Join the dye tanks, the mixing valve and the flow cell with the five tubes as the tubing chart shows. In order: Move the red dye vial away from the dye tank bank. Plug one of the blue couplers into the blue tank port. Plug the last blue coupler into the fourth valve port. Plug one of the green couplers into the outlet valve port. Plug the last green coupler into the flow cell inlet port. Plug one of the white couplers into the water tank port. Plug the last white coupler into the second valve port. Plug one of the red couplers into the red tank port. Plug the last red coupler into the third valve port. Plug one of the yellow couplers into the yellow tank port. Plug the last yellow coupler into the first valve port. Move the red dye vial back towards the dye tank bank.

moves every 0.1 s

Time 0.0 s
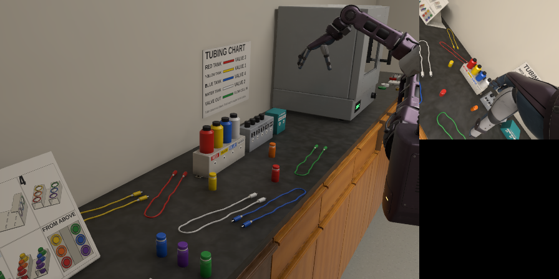C521 R592565597500600500404500529081t513490603i518589604m503589605r489590602l476588586e667555569

R499500499
Rm500499500
Ri498500500m500484499r500491501l500498501
Ri496500500m500463488r500464495l502480506
Ri496500500m501453468r502446473l505455497
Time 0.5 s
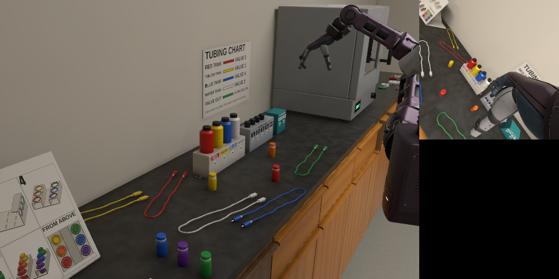C521 R592565597500600500404500529074t513490603i515589604m503563600r489566602l477576590e667555569

Ri497500500m502464463r502456456l506448473
Rm502484472l504466460
Rm501496488
Rm500499494l500500488
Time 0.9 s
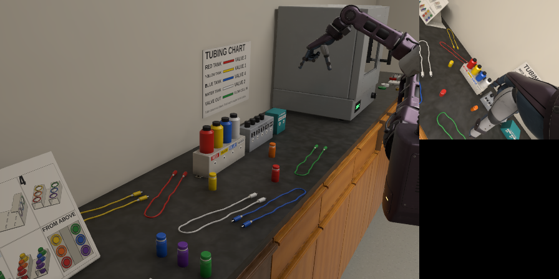C521 R592565597500600500404500529061t513489603i513589604m505537566r491533560l482532555e667555569

Rm500499496r500500498l501500498
Rr500500498l501500498 B500498499
Rm500500499 B501491495
Rr500500498 B502482489
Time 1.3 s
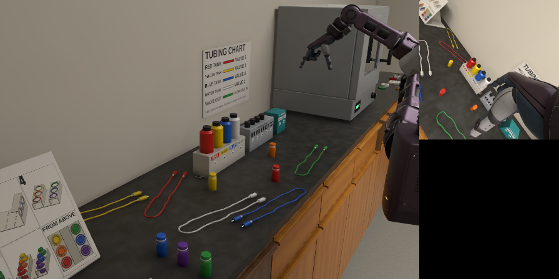C521 R593564598500600500404500530061t513489603i513589604m505536562r491533558l483532551e668555570

Rl500500499 B503473483
B503464478
Rr500501499 B504457474
B504451471
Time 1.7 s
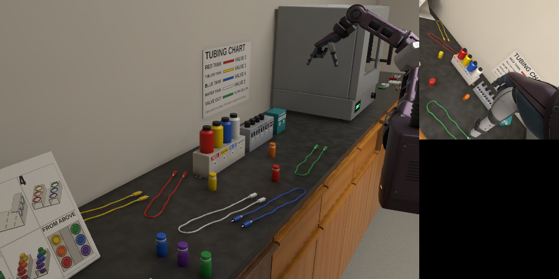C521 R605565618500600500407500536061t513489603i513589604m505537563r491533556l482532550e676555582

B504447468
B504444466
B505443465
B505443465
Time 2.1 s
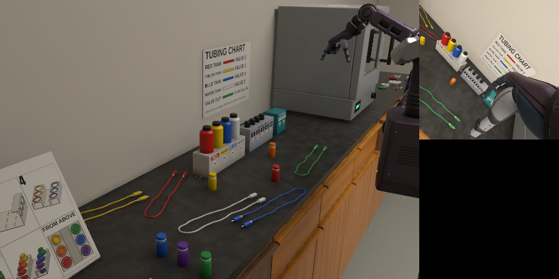C521 R626565644500600500411500545061t513489603i513589604m505537563r492534556l482532550e693555601

B504443466
B504446468
B504451470
B504457473
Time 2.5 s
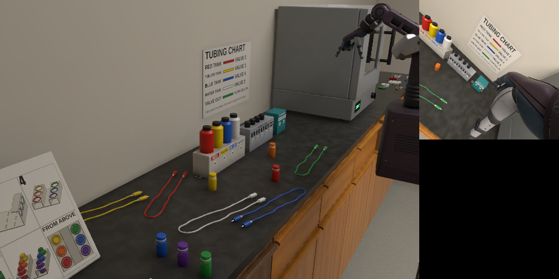C521 R648565667500600500415500553061t513489603i513589604m505537563r492534556l482532550e710555618

B503463477
B503471482
B502480488
B501489494
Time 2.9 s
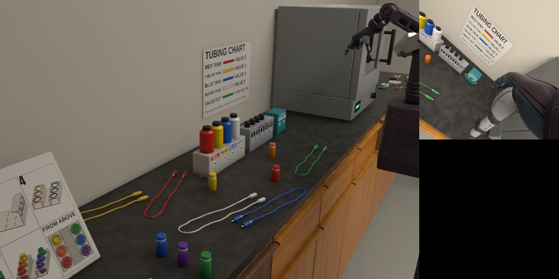C521 R659565677500600500418500557061t513489603i513589604m505537563r492534556l482532550e721555626

hold
hold
hold
hold
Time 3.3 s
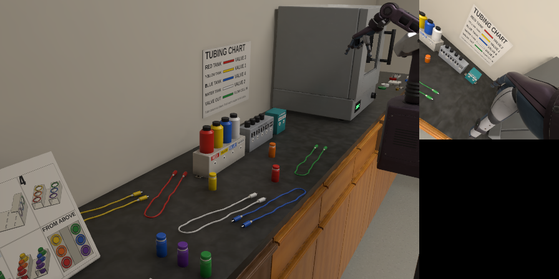C521 R659565676500600500418500557061t513489603i513589604m505537563r492534556l482532550e722555627

hold
R500500500
hold
hold
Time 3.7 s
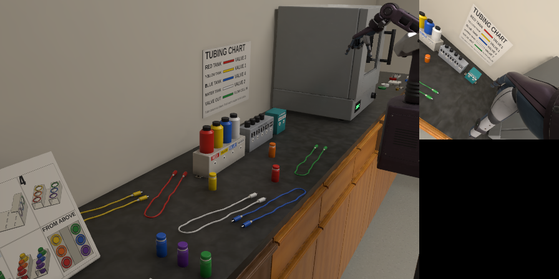C521 R659565677500600500418500557061t513489603i513589604m505537563r492534556l482532550e722555627

R499501500
R501504503499501501500
R503511507497502502500
R506520511495504504500
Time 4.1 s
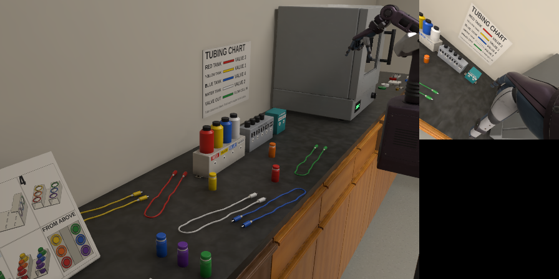C521 R660567679498600497419500559061t513489603i513589604m505537563r492534556l482532550e722556628

R507530515493506506500
R505539518491506507500
R499549519489506508500
R490558517487505508500e505547524
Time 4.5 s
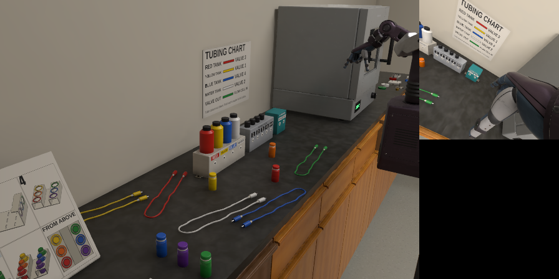C521 R662584685487598485424500565061t513489603i513589604m505537563r492534556l482532550e727568633

R479564513486504508500e499553527
R464569507485501508500e490558530
R447570498485498508500e480557531
R430566486486495507500e469556533
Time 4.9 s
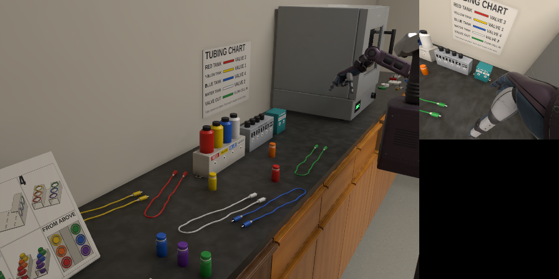C521 R646610687476591466424504565061t513489603i513589604m505537563r492534556l482532550e724589645

R417558471488491506500
R406548456490487505500e445548529
R400537442493484505500e438532524
R399523427497482504500e430517520
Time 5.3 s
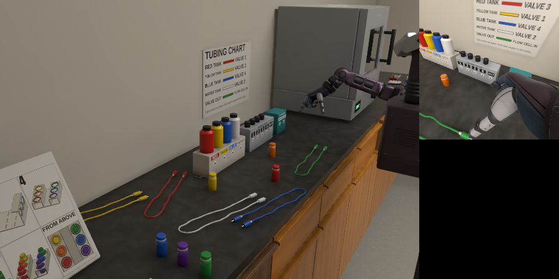C521 R609628669478584450413507549061t513489603i513589604m505537563r492534556l482532550e703608656

R407514415501480503500e426508514
R416506406504479503500e424499508
R429501403507478503500e424489501
R443499402510479502500e428481495
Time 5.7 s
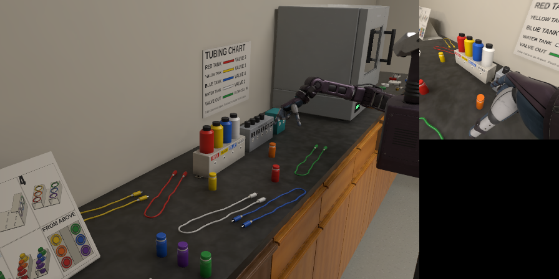C521 R578631634491587451403502522061t513489603i513589604m505537563r492534556l482532550e673608660

R458500407512480502500e435475490
R471501415513481502500e443472485
R481504424513482502500e450470482
R489506435513485501500e457470480
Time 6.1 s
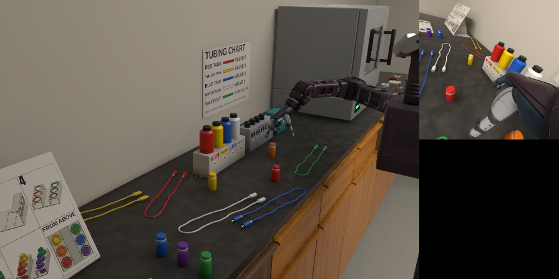C521 R566632602500594466400499497061t513489603i513589604m505537563r492534556l482532550e649598655

R495507448512488501500e466474481
R499507460510490501500e475477483
R501506470508492501500e481483486
R502505480506494500500e487487489
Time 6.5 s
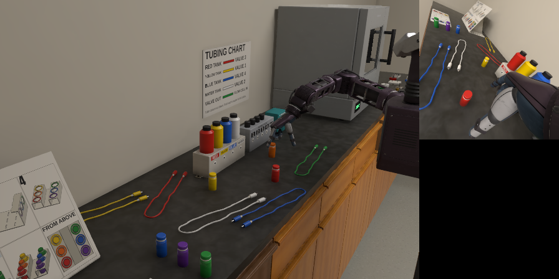C521 R566635588503598479401499484061t513489603i513589604m505537563r492534556l482532550e638589648

R501503489e493493494
hold
hold
hold
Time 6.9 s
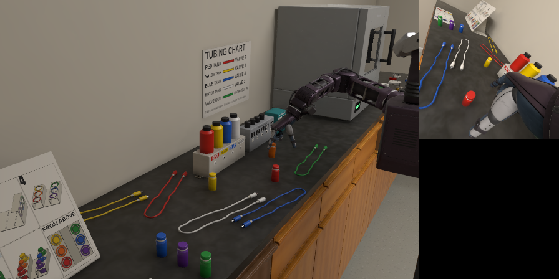C521 R566636587504598480402500483061t513489603i513589604m505537563r492534556l482532550e636587647

hold
R500499498
R500499497
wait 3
R501505498t500508501i500493501
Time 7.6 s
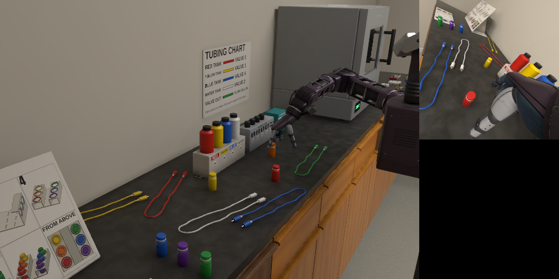C521 R566635587504598480402500483061t513489603i513589604m505537563r492534556l482532550e635587647

R501510498t500512501i500489501
R501513498t500514501i500485501
R500513499t500512500i500487500
R500513498501499500500t500505500i500494500
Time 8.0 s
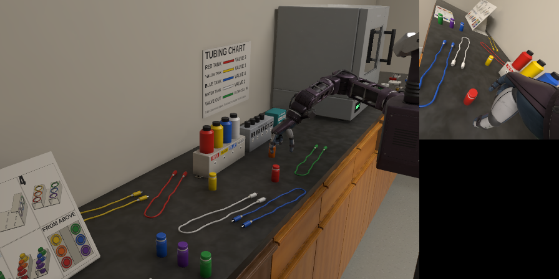C521 R566640587504598480402500483039t513504605i513573605m505537563r492534556l482532550e635590647

R500513498t501520498i501481498m500500498r500500498l500501499
R500513498t500507500i500493500m500500499r500500499l500501500
R500512499t501522496i501479496m500500498r500500498l500501498
R500508499t499494501i499508501m500500501r500500501l500500501
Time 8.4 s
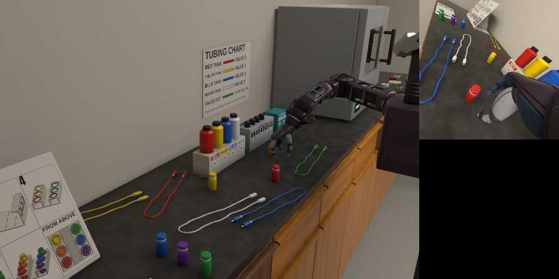C521 R566644586504598481402500482020t513516604i513561605m505537561r492534555l482533550e634593647

hold
Rt499488501r500500501l500500501
R501499498
hold
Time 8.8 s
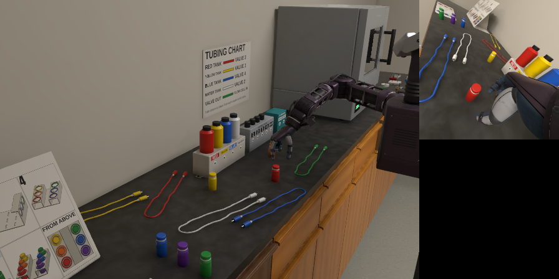C521 R566646587504598481402500482029t512511604i513568606m505537562r492534556l482533550e634593647

R497500493
R491503485
R487508477e480503485
R486513475e480507485
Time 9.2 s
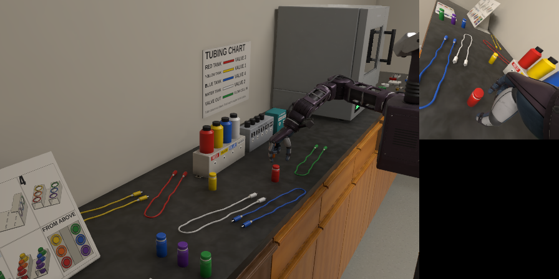C521 R564647583504598481402500482030t512510604i513569606m505537562r492534556l482533550e630594644

R489517480e483510486
R495519490499500501500e492514494
R499516497
hold
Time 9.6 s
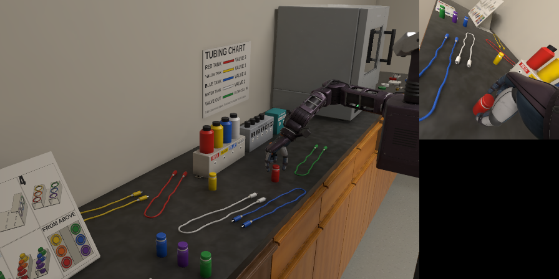C521 R560654577503598480402500482030t512510604i513569606m505537562r492534556l482533550e626598641

hold
hold
Rt500506501i500495500
hold
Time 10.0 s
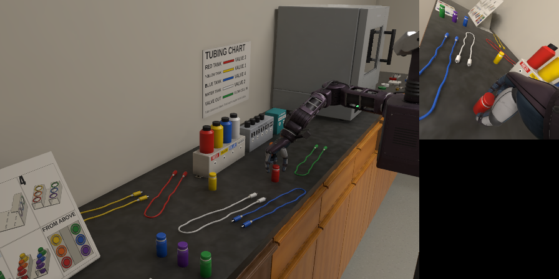C521 R560654577503598480402499482029t512511604i513568606m505537562r492534556l482533550e626599641

Rt500505500i500495500
Rt500505500i500494500
Rt500505500i500494500
Ri500494500
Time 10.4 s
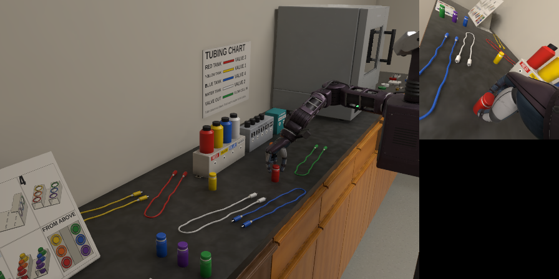C521 R560654577503598480402499482018t512518605i513561606m505537562r492534556l482533550e626599641

Rt500505500i500494500
Rt500506500i500494500
Rt500503499i500496499
Rt501507498i501492498m500500499r500500499l500500499
Rt501512496i502488496m500500497r500500497l501500498
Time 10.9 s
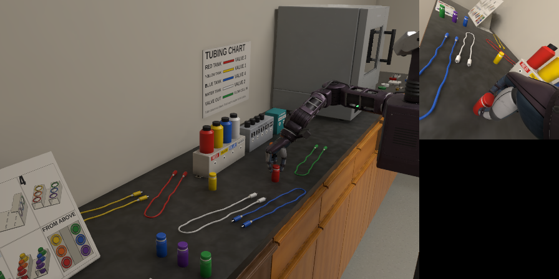C521 R560654578503598480402499482014t512520605i512557606m505537562r492534555l482533550e626599641

Rt501513496i502488496
Rt501514496i502487496m500500497l501500498
Rm500500497r500500498l500500498
Rt501513497r500500498
Rm500500497r500500498l500500498
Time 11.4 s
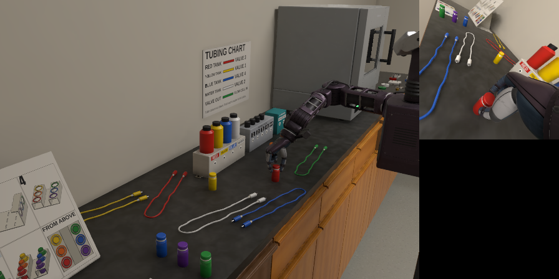C521 R560654578503598480402499482013t513521604i513556605m505537557r492534551l482533547e626599641

R500498498
R500491498m500500498r500500498l500501498
R500482498m500500498r500500498
R501478499
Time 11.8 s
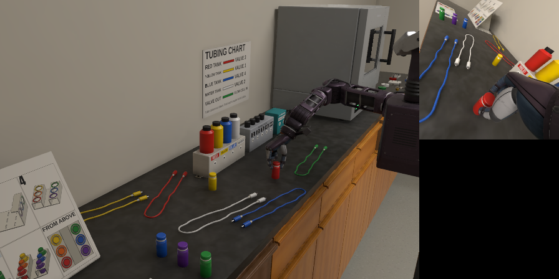C521 R560650577503598480402499482013t513521604i513556605m505537555r492534549l482534545e626597641

R501479499m500501498r500501498l500501498
R500486499
hold
hold
Rr500501499
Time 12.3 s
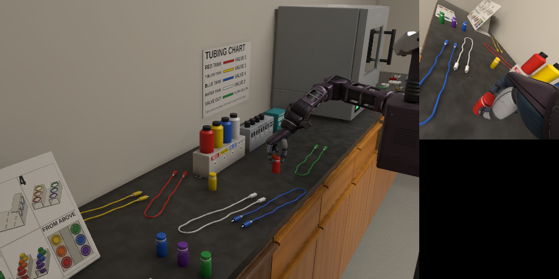C521 R560646577503598480402499482013t513521604i513556605m505538553r492535548l482535543e626594641

hold
R504500504501501500500
R511499515501503500500
R519499528500504500500e526496520
R525498538500506500500
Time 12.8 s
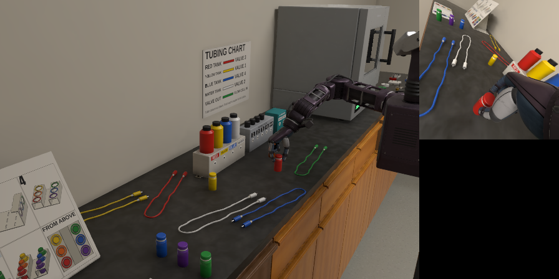C521 R563646581503598481401500484013t513521604i513556605m505538553r492535547l482535543e631593645

R529498543500506500500
R530498544500507499500
R530499544500506499500
R529499544500506499500e548499519
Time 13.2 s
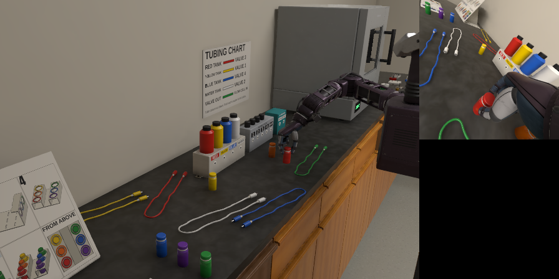C521 R575645600501598480400500494013t513521604i513556605m505538553r492535547l482535543e649593655

R529498544500506500500e550499516
R529498544500507500500e551501513
R529499545501507500500e552502510
R528499544501507499500
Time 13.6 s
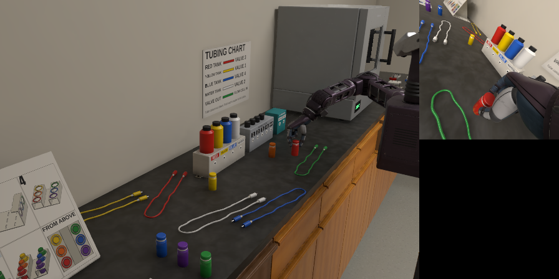C521 R586645616499598479400499501013t513521604i513556605m505538553r492535547l482535543e669594660

R528499545500507499500
R527499546500507499500
R526500546500506500500
R525500547501506500500
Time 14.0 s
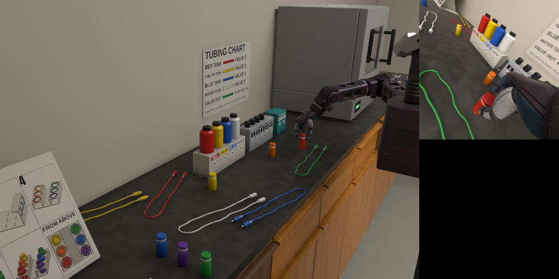C521 R598644636497598480401499512013t513521604i513556605m505538553r492535547l482535543e687596660

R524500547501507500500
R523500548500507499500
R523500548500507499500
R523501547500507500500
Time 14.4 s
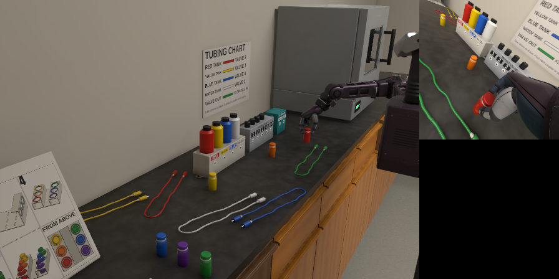C521 R608645655496598480402500521013t513521604i513556605m505538553r492535547l482535543e699598658

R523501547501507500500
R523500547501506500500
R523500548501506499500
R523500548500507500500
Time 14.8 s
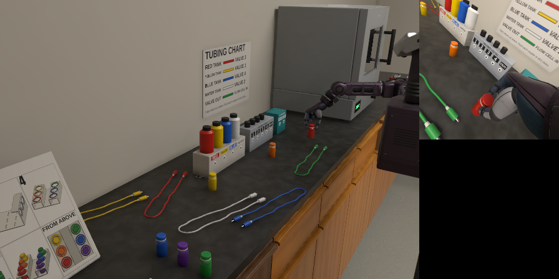C521 R617645674494598481404500529007t513525604i514552604m505538553r492535547l482535543e705600656

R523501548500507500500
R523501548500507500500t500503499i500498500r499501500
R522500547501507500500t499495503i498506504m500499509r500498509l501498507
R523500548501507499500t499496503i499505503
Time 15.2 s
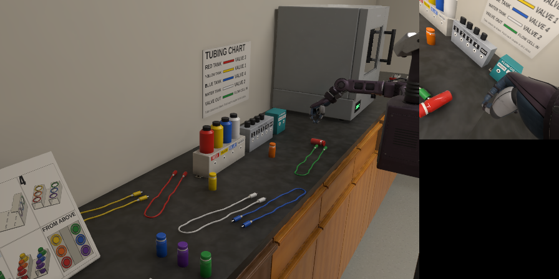C521 R626645693492598481407499538000t513533602i514546603m505537554r491535548l482534544e706601656

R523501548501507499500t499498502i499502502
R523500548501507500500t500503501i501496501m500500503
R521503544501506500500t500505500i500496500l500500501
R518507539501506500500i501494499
